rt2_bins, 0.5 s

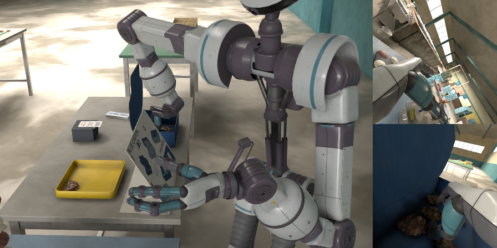R -194 -830 27, 17 -30 -94, -56 -81 16, 35, tips 21 22 143, 22 100 148, 9 55 79. L 633 89 452, 41 -91 11, -91 -40 8, 119, tips 21 13 152, 30 -130 154, 6 -130 154. Base. Camera 1191 737 942, -67 -64 -39, -69 73 -1

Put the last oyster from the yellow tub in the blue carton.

0 146 143 209 121 141 98 173 128 125 130 129 128 127 128 127 138 128 128 128 128 128 128 0 128 128 128 128 128 128 128 128 128 128 128 128
